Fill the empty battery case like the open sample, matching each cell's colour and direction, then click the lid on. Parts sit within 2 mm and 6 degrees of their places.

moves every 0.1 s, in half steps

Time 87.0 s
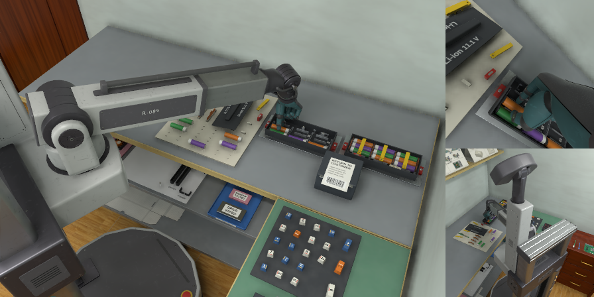C547 R546748509484592465545539580001t515531622i516562622m507532570r492529565l483531557e523687491

R501500499
R501498499m500500503r500500502l500500502
R501492499m500499506r499500503l500499505
R504482498501500499500m500502510l499500508
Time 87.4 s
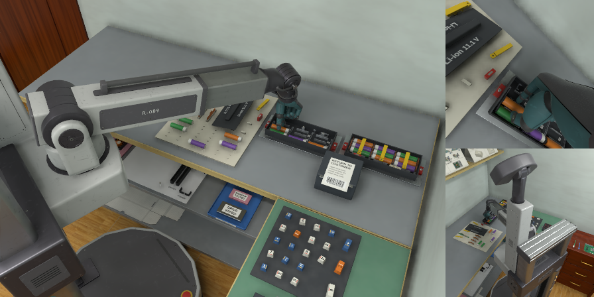C547 R546747509484592465545539580004t515529622i515565623m507532573r492529567l483530559e523686491

R510474498504500498500t500501500m500502507r499500503l500500506
R524472495507500498500m500502505r500501503
R538474491510498498500m499503507r500501503l500502507
R538480491511496497500r500501503
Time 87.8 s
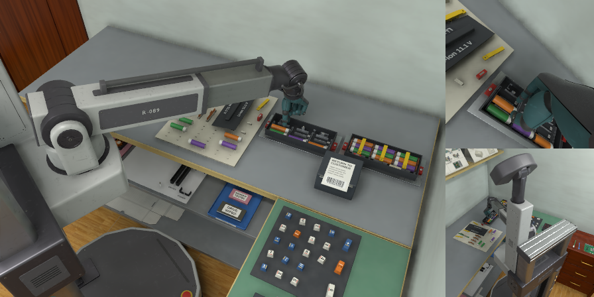C547 R552741508486594470545533583005t515530622i515565623m506535584r492530573l482531566e526682488

R528488493508498497500r500501503
R514494497m500501502r499501503
Rr499501503l501501502
hold
hold
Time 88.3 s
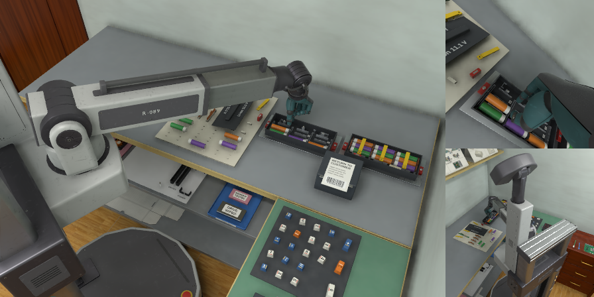C547 R554740507487595472545530584005t515530622i515565623m506536587r491531577l481532570e529681486

hold
R500500500501500501500
hold
hold
R492508506t500502500i500498500
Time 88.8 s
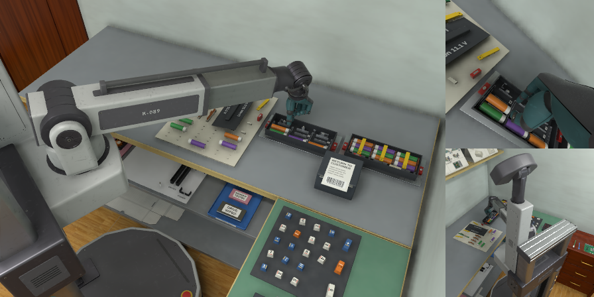C547 R554740507487595473545530584005t515530622i515565623m506536587r491532578l482532570e529681486

R482516511t501505500i501495499
R472524515
R468528517500498500500t500505500
R478526512
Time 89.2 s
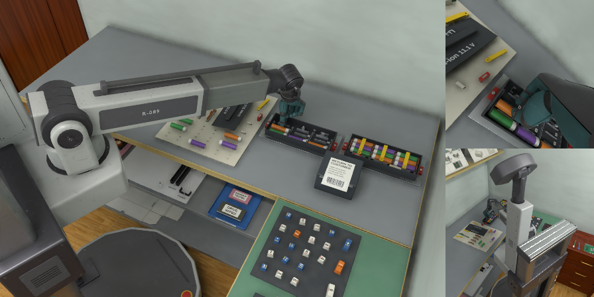C547 R549745510487595473544530584000t515535622i516560622m506536587r491532578l482532570e524685488

R490524505t500499500i500502501
R499522501t501511495i500495499m500499498r500499498l501500499
R501522501t502511496i501496499m500498496r500499496l501499497
R501518501t502508498i500499500
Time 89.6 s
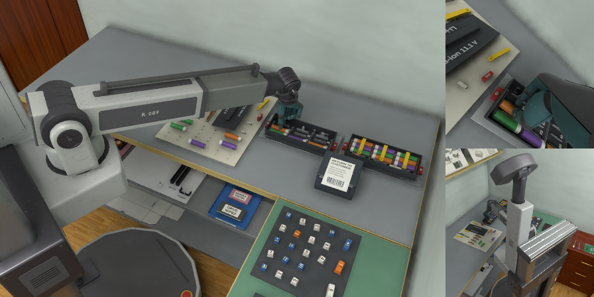C547 R547748510487595472544530584000t514535621i517557621m506535584r491531575l482532568e523687489

R503514503i500503501
R504502501m500500499
R503484500504500498500
R501462499514500494500
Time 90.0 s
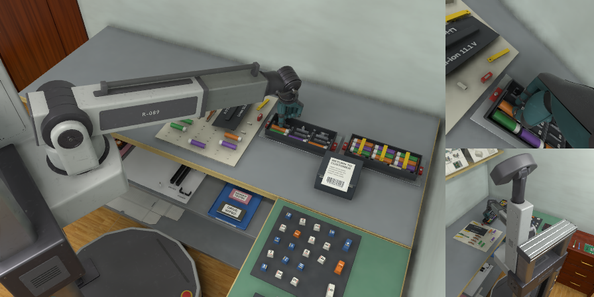C547 R548746511488596474545529585000t515540621i517560622m506535583r491531574l482531567e523686488

R498444496521500489500t501508498i500495499m500500499r500500499
R498448493521500489500t500506498i500493498r500499498l501500499
R500462494518500492500t499496502i500499500m500501504r500501503l500501504
R501482499511500497500m500501503r500501503l500501502
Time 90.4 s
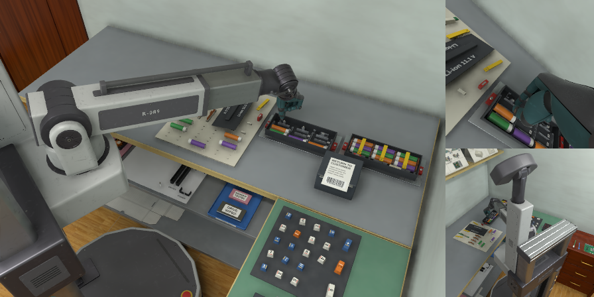C547 R547736510494599487546514588000t515540621i517557621m506535584r491531576l481531568e519680481

R501494501504500498500r500501503l501501502
Rm500501502l501501502
Rr500500501
R500500500t500498500i500501500m500500502
R490500508500494500500t500495500i499505501
